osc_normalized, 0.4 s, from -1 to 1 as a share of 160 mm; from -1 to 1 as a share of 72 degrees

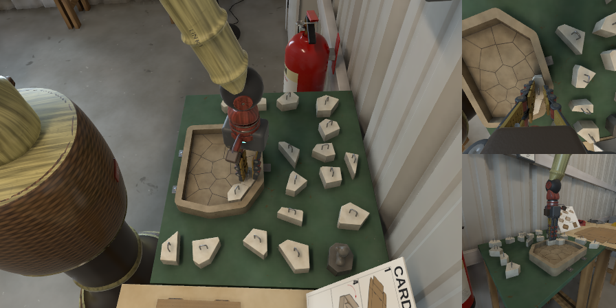R 529 -93 64, 0 0 -100, 86 -51 0, 18. Base. Camera 436 -567 780, 7 60 -80, 97 -23 -9

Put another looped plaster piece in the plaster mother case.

[0.030, -0.053, 0.180, -0.001, 0.001, -0.087, 0.73, 0.000, 0.000, 0.000]
